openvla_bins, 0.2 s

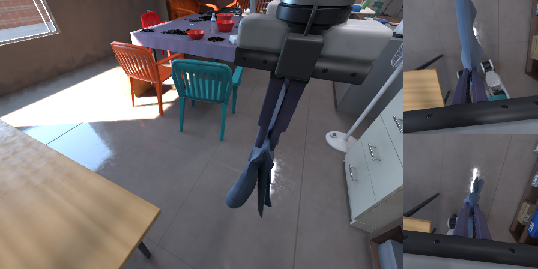R 187 -110 415, 0 74 67, 91 27 -31, 9. L 106 9 283, 0 74 67, 91 27 -30, 7. Base. Head 11 42. Camera 507, 0 -74 -67

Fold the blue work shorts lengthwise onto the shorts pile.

128 128 128 128 128 128 12 128 128 128 128 128 128 9 144 128 105 128 128
